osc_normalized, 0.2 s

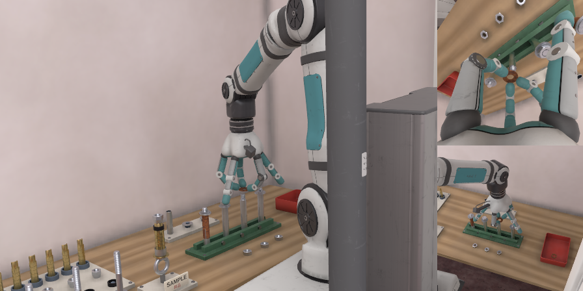R 429 -196 941, 0 0 -100, 100 -8 0, 23, tips 0 -20 133, 100 -33 140, 12 16 134, -11 15 133, -101 -33 139. Camera -417 850 1337, 65 -73 -20, -76 -65 -5

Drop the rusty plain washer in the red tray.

[-0.015, -0.188, 0.062, 0.012, -0.001, -0.091, 0.90, 0.000, 0.000, 0.000, 0.000, 0.000, 0.000, 0.000, 0.000, 0.000, 0.000, 0.000, 0.000, 0.000, 0.000, 0.000]
